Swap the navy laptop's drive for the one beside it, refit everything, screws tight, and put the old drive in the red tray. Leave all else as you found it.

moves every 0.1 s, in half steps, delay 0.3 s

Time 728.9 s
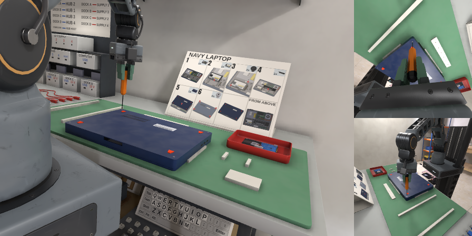C516 R460529452500600500592500539018e453451373

hold
R500500500
R500494500500494500500
R503494501500452500500
R506494503500406500500
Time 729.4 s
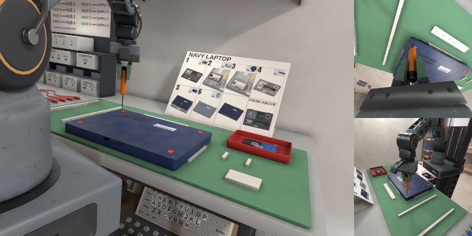C516 R459529452500600500599500517018e453451372

R507498505500382500500
R507500508500378500500
R505500509500376500500
R505500509500376500500
R502500508500376500500
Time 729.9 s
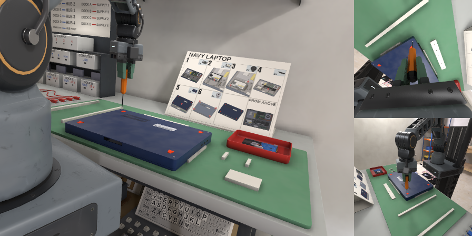C516 R461528453500600500558500582018e454451373

R499500507502378499500
R496500509502378499500
R495500507500378500500
R494500506500376500500
R491500505500376500500
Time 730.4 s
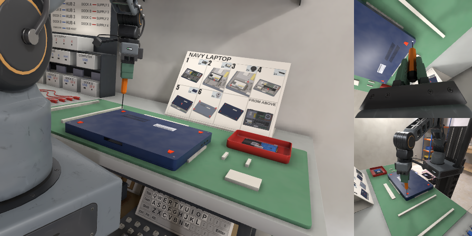C516 R461528455500600500451500587018e454453374

R490498503502376499500
R491500500502376499500
R493500499499378498500
R492500498499378498500
R491500496500378500500
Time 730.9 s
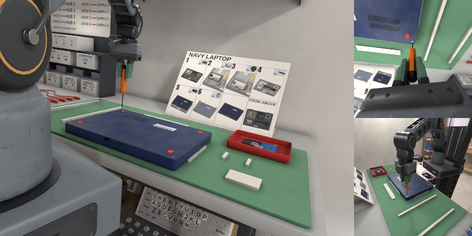C516 R459528457500600500400500494018e453454375

R493498492500376500500
R495498491500376500500
R498500492500378500500
R500500491500378500500
R501500490502376499500
